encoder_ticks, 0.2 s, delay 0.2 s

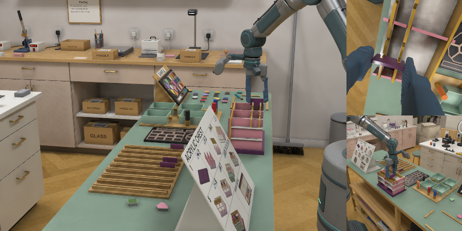R joints 42 34 93 0 52 41, 465 -394 1027, 0 0 -100, 99 12 0, 51. Torso joints 235. Base. Camera 203 1395 1522, 30 -91 -30, -95 -31 -1
2527,2438,3108,2046,2645,2513,51,235,0,0,2048

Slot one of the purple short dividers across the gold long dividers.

2525,2446,3114,2042,2628,2518,41,235,0,0,2048
